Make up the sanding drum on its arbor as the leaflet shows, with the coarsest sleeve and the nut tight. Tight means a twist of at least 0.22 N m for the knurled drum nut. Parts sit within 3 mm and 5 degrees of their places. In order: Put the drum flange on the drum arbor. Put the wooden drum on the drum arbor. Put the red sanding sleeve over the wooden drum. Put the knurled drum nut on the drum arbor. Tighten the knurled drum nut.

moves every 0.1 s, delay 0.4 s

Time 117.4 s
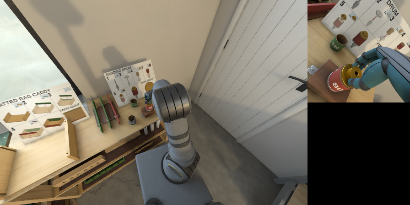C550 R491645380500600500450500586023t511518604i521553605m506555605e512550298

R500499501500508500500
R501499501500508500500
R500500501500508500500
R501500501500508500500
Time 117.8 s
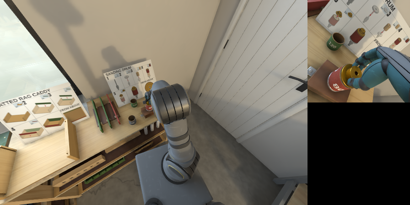C550 R491645380500600501458500591023t512518604i521553605m506555605e511550297

R501500501500507500500t505526491
R501500501500508500500
R501500500500508500500
R500500500500508500500
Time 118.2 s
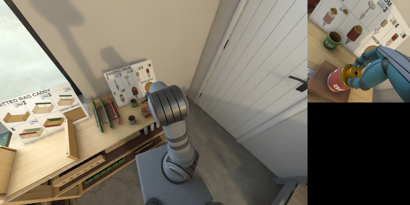C550 R491645380500600501465500594023t512518604i521553605m506555605e510550295

R500500500500508500500
R500500501500508500500t505528491i497487495m499487495
R500500501500508500500t505531489i496485494m499486494
R500500501500508500500t506534486i496483493m499484493
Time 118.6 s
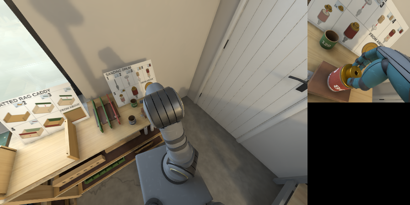C550 R491645380501600501473500596023t513518604i521553605m506555605e507551294

R501500501500508500500t506536484i497482492m499483492
R501500500500508500500
R501500500500508500500t505536485
R501500501500508500500
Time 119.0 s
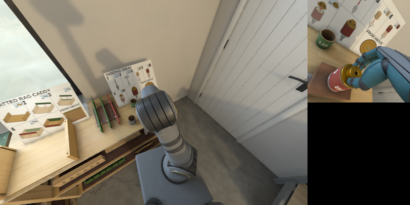C550 R491645380500600500483500598023t513518604i520554605m505555605e503552292

R501500501500507500500
hold
hold
Rt503536485
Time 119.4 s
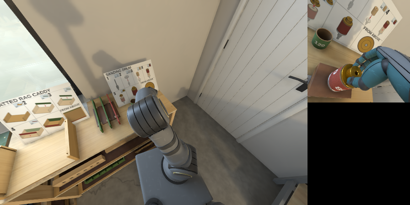C550 R491645380500600500491500600022t514519604i520554605m503554605e498554290

hold
hold
Rt501521494i499490496m501491496
Rt500502500i500499500m500499500
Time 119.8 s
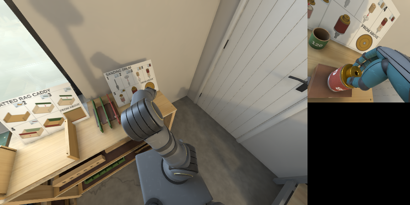C550 R491645380500600501496499600022t514518604i520553605m503554605e494556289

Rt500499500i500501500m500501500
R500500500t500499500i500501500m500502500
R500500500t500499500i500502500m500502500
Rt500498500i500502500m500502500
Rt500494499i500508500m500508500
Rt500496500i500508500m501508500
Rt500498500i500507500m502506500
Rt500501500m502503500
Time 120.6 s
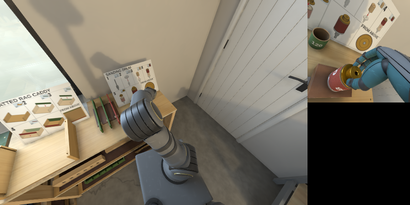C550 R491645380500600501496499600027t513516604i520556605m503556605e494556288

hold
hold
R501501500499483500500e531486514
R501501500499466500500
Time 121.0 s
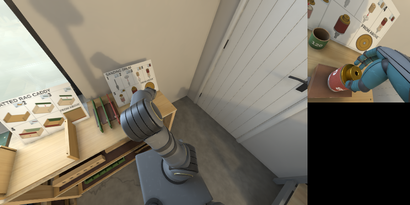C550 R491645380501600501496499600039t513511604i520563605m503564605e494556288

R501498501500451500500
R500495502501443501500t499501500e544492528
R499494502502452501500
R499496502502469502500
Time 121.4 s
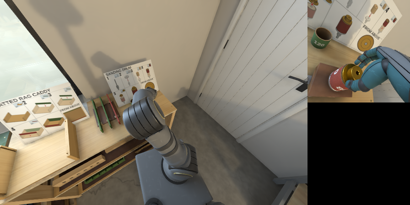C550 R491646380501600500493500600040t513512604i520565605m505565605e495555289

hold
hold
hold
hold
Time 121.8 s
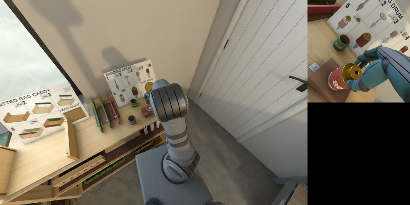C550 R491646380501600500439501579040t513513604i520566605m505566605e510551298

R500499500
Rt500503500i500497500m500498500
Rt500505500i500495500m500496500
Rm500496500
Rt500499500i500496500m500496500
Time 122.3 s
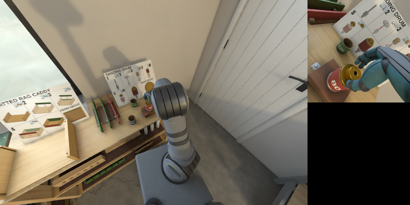C550 R491645380500600500433500574040t513513604i520566605m505566605e511551300

R500500500i500496500m500496500
Ri500496500m500496500
Ri500496500m500496500
Ri500496500m500496500
Ri500496500m500496500
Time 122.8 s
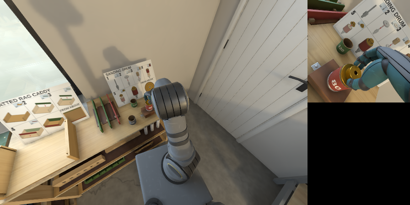C550 R491645380500600500433500574032t513516604i520561605m505561605e511551300

Ri500496500m500496500
Rt500501500i500499500m501500500
Rt501516498i499495499m500495498
Rt503530492i498488496m500488495
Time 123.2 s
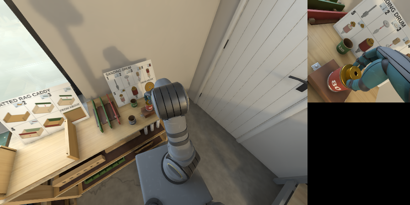C550 R491645380500600500433500574030t512514604i520556605m505557605e512551300

Rt504538485i497482492m499483491
hold
Rt504537484i497480491m499480490
Ri497480492m499480491
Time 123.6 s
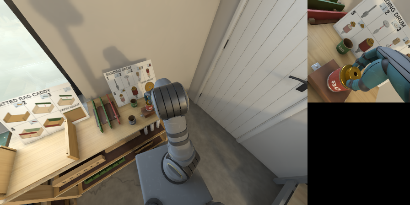C550 R491645380500600500433500574026t513515604i520554605m505555605e512551300

hold
R500499501500501500500t503536484i498479491m505484492
R500499501500508500500
R500499501500514500500
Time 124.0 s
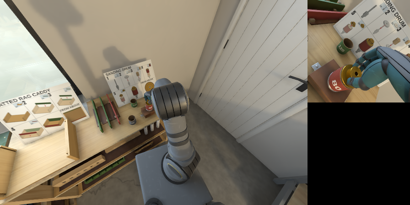C550 R491645380500600500433500574022t513519604i520554605m500552604e512551300

R500500500500516500500
R501500500500514500500i490484493m505482490
R501500501500511500500
R501500501500509500500
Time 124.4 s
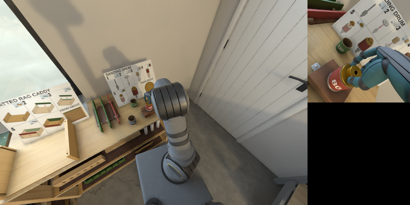C550 R491645380500600500435500576019t514520604i526551605m499552604e511551300

R501500501500508500500i493480491m501477489
R501500501500508500500
R501500500500508500500m499479490
R501500500500508500500t507538484i501480491m497483491
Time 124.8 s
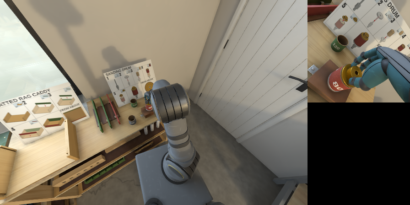C550 R491645380500600500447500585020t510520604i524552605m503556606e511550297

R501500500500508500500t507533489i502483494m499486494
R500499500500507500500t506530490i502483494
R500500500500507500500t505528491i499484494m502489495
R500500500500508500500t505532489i497482493m500487494
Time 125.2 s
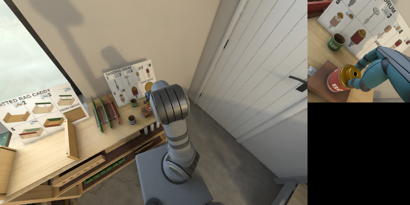C550 R491645380500600501456499590023t510517604i515553605m504553605e511550296

R500500500500508500500t506535487i496480492m499486493
R500500500500508500500t507538484i497478491m499484492
R500500500499508500500i497479491
R500500499499508500500
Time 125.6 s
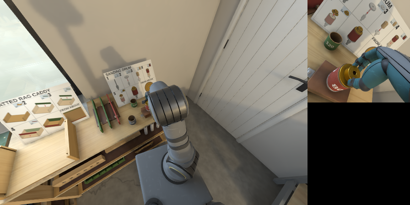C550 R491645380500600501464499593023t511517604i521553606m506552605e510550295

R500500499499508500500i503481492m498484492
R500500499500508500500i503480492
R500500500500508500500
R500500500500508500500t509538484i495480491
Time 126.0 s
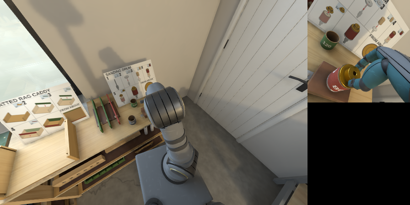C550 R491645380500600501472499596023t510517604i514553605m506552605e507550294

R499500500500508500500
R499500500500507500500t512537484i495479490m498483491
R499500499499507500500
R499500499499508500500i503479491m500485492
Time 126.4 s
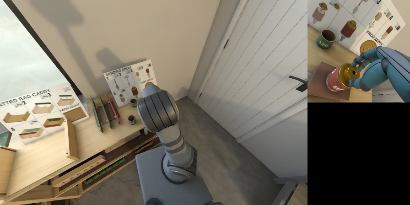C550 R491645380500600501480499598021t508518604i524552605m506552605e503551292

R498500499499508500500m501488494
R497500499500508500500
hold
hold
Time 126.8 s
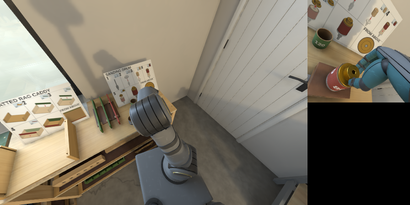C550 R492645380500600501488499599020t510518604i514554605m503549604e499553290

Ri498477490
hold
hold
R500500500500500500500
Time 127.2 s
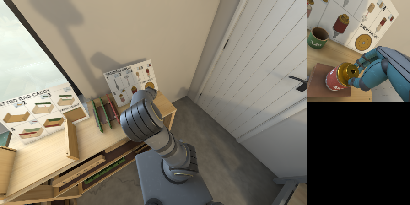C550 R492645380501600501496499600020t511519604i519554606m505549604e494556288

hold
hold
hold
R500500500500500500500
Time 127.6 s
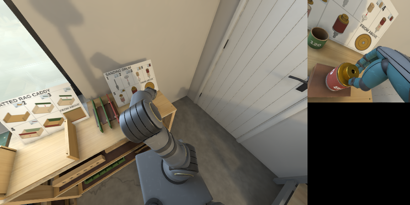C550 R492645380501600501497499600020t510519604i516554605m505550604e493556288

hold
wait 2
Rt506526491i501481493m500491496
Rt502508499i501495499m500497499
Rt500499500i500501500m500501500
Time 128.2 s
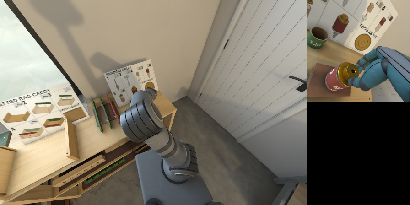C550 R492645380501600502497498600020t511519604i516554605m505549604e494556288

Rt500499500i499501500m500502500
Rt500499500i499501500m500502500
Rt500498500i499502500m500502500
Rt501495499i500506499m500509500
Rt502491500i501512499m500517500
Rt502494500m500517500
Rt501497501i501506500m500509501
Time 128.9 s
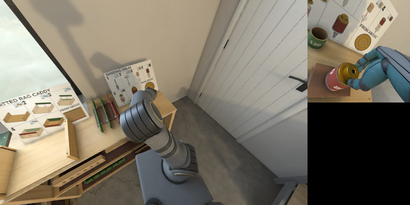C550 R492645380501600502497498600025t511517604i516557606m505552605e494556288

Ri503502500
Ri503500500
Rt500501500
Ri501500500
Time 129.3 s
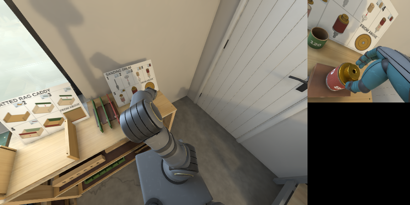C550 R492645380501600502497498600046t512509604i516568605m505569605e494556288

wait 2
R499502500498483501500
R497502500498466500500
R497498501499451500500m501499500e561481531
R498493502501443501500
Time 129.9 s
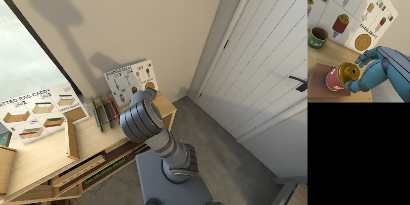C550 R492645380501600502497498600046t512510604i520569605m505569606e494556288

R498493502502452501500
R499495502502468502500
hold
hold
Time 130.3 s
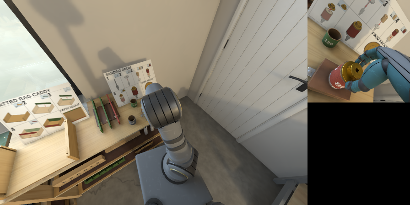C550 R492646379501600498463502593046t512510604i520569605m505569606e506551294

hold
hold
R499500500
R498500500t500503500i500497500m500497500
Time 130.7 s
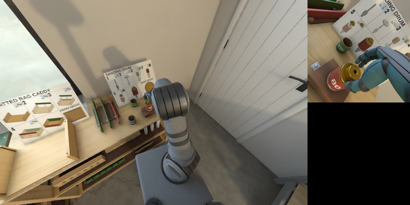C550 R491645380500600501434500575046t512510604i520569605m506568606e512551300

Rt500505500i500495500m500494500
Rt500505500i500495500
R499499500t500504500i500495500m500494500
Rt500504500i500495500m500494500
Rt500504500i500495500m500494500
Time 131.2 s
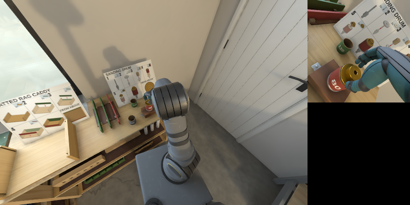C550 R491645380500600500433500574043t513511604i520567605m506567606e512551300

Rt500499500i500495500m500494500
Ri500495500m500494500
Ri500495500m500499499
Ri500495500
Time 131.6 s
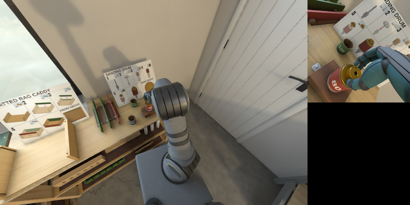C550 R490645380500600500433500574032t512515605i520561605m506559606e512551300

Ri500495500
Rt500503500i500499500m500499500
Rt501517497i499494498m499493498
Rt503529492i498489495m499487495
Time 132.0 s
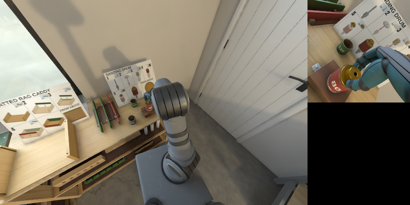C550 R490645380500600500433500574029t512513605i520555605m506556606e512551300

Rt504535487i498484493m499484493
hold
Rt503534487i497483494m499482492
hold
R501500501500502500500t503535486i497483493m499481491
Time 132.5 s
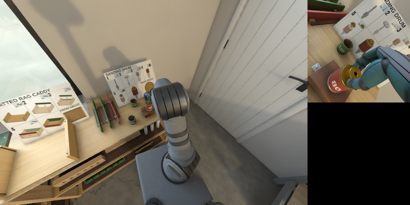C550 R490645380500600500433500574025t513517604i520553605m505555605e512551300

R501500501500508500500
R501500501500515500500t504536485i497482493
R500500500500516500500t504537484m498481490
R500500500500513500500i497483493
R501500501500510500500m501480490
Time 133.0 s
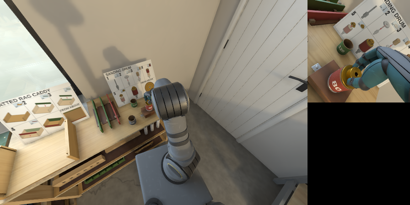C550 R490645380500600500433500574023t513518604i519552605m505554605e512551300

R502500502500509500500
R502500501500509500500
R501500500500508500500
R500500500500508500500
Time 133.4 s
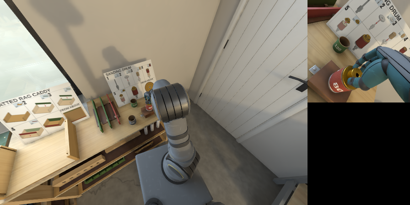C550 R490645380500600500445500583020t513519604i518550605m498554605e511550298

R500500500500508500500
R501500501500508500500
R501500501500508500500
R501500501500508500500
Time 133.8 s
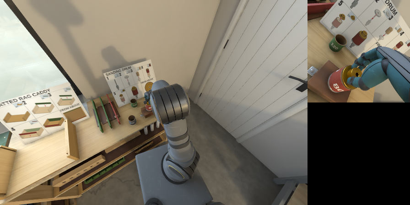C550 R491645380500600501452500588020t513519604i521549604m505555605e511550296

R501500501500508500500
R501500501500508500500
R501500501500508500500
R501500500500508500500i496487494m498478488
